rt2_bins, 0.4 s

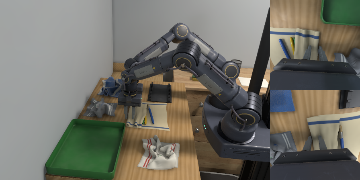R 566 -50 24, 0 0 -100, -100 1 0, 24. L 561 73 25, 0 0 -100, 100 -1 0, 24. Base. Camera 418 1105 706, 10 -88 -46, -99 -13 2

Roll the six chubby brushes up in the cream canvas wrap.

0 128 128 132 128 128 128 200 128 128 132 128 128 128 200 128 128 128
